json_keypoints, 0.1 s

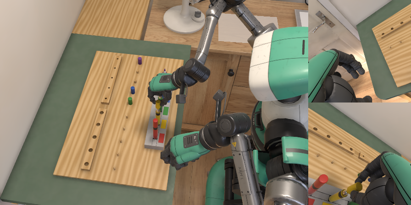R 485 -14 169, 6 -2 -100, 98 -17 6, 4, tips 15 33 124, 16 60 126, 7 45 63, -10 43 56, -22 41 51. L 381 248 280, 0 -1 -100, -99 -15 1, 42, tips 15 -18 124, 23 -75 125, 6 -75 125, -10 -40 66, -21 -39 59. Base. Camera 387 698 1121, 9 -59 -80, -99 -15 0
{"right": {"points": [477.8, -12.6, 288.4, 473.1, -12.4, 167.9, 496.7, -16.4, 169.4], "thumb": [14.9, 33.2, 124.4], "index": [15.7, 59.5, 125.6], "middle": [6.6, 45.0, 62.7], "ring": [-9.9, 43.2, 55.8], "little": [-21.6, 41.4, 51.1]}, "left": {"points": [381.2, 249.7, 399.5, 350.0, 243.9, 279.7, 411.2, 253.0, 279.3], "thumb": [15.1, -18.1, 124.3], "index": [23.4, -74.8, 125.5], "middle": [6.3, -75.0, 125.2], "ring": [-10.3, -40.2, 66.3], "little": [-21.3, -39.5, 59.1]}, "base": [0.0, 0.0, 0.000]}

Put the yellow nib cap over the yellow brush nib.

{"right": {"points": [477.1, -12.7, 275.1, 474.3, -12.8, 154.7, 494.0, -16.2, 155.9], "thumb": [15.7, 45.3, 120.3], "index": [17.6, 47.4, 121.7], "middle": [6.5, 45.0, 62.9], "ring": [-10.2, 42.6, 56.0], "little": [-21.1, 41.0, 51.5]}, "left": {"points": [381.2, 249.7, 399.5, 350.1, 243.9, 279.7, 411.3, 253.0, 279.3], "thumb": [15.2, -17.3, 123.9], "index": [23.4, -74.9, 125.4], "middle": [6.2, -75.0, 125.1], "ring": [-10.3, -40.3, 66.4], "little": [-21.0, -39.5, 59.1]}}
